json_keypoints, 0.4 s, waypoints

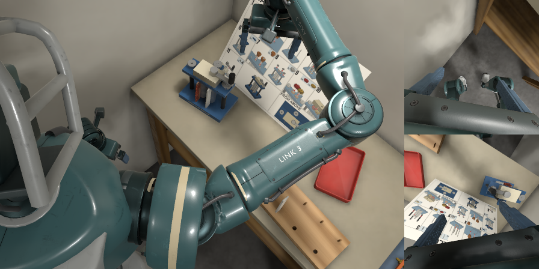R 505 -356 325, 0 0 -100, 0 100 0, 110. L 295 62 21, 17 -3 -99, -21 -98 -1, 110. Base. Camera -79 -250 981, 45 3 -89, 13 -99 3
{"right": {"points": [505.7, -355.4, 445.5, 505.3, -420.6, 325.6, 505.2, -290.6, 325.4]}, "left": {"points": [275.0, 65.5, 139.6, 281.6, -1.7, 21.0, 308.9, 125.4, 21.8]}, "base": [0.0, 0.0, 0.000]}

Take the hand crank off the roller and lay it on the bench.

{"right": {"points": [505.5, -355.0, 445.8, 505.1, -420.4, 326.0, 505.1, -290.4, 325.6]}, "left": {"points": [274.7, 65.9, 139.6, 281.5, -1.2, 21.0, 308.8, 125.9, 21.8]}, "base": [-21.0, 19.9, 0.183]}
